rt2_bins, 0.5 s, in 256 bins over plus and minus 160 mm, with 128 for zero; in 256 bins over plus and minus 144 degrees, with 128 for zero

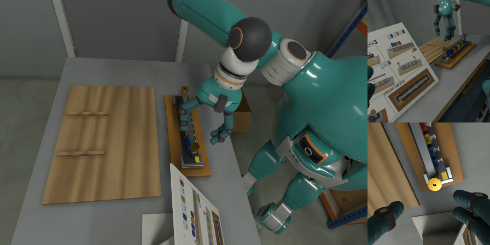R 406 -252 1011, 21 -3 -98, -57 81 -15, 59, tips 0 -39 146, 12 37 147, -12 37 147. L 419 159 1069, 15 -97 -20, -96 -9 -28, 126, tips 0 75 145, 12 -74 147, -12 -74 147. Base. Camera 709 -100 1439, -52 -35 -78, -70 70 15

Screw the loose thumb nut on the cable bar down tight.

0 128 128 158 124 118 139 134 128 128 128 128 128 128 128 128 128 128 128 128 128 128 128 0 128 128 128 128 128 128 128 128 128 128 128 128
